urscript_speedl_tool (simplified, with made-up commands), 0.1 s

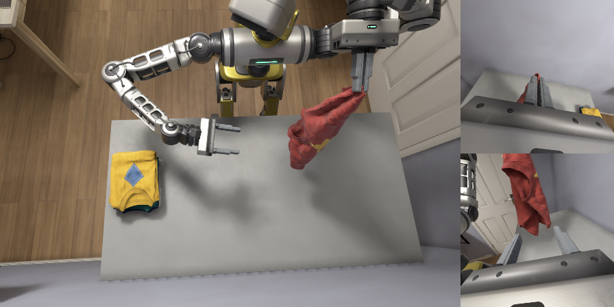R 51 814 263, 99 13 -7, -7 0 -100, 65. L 285 475 274, 5 47 -88, -100 0 -5, 4. Base. Camera 1902, 4 96 26, 100 -4 0

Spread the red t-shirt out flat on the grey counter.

right: speedl(in_tool([-0.025, -0.013, 0.135, -0.26, 0.09, 0.02]), a=5)
right: rq_move(113)
left: speedl(in_tool([0.000, 0.000, 0.000, 0.00, 0.00, 0.00]), a=5)
left: rq_move(247)
set_base([0.000, 0.000, 0.00])
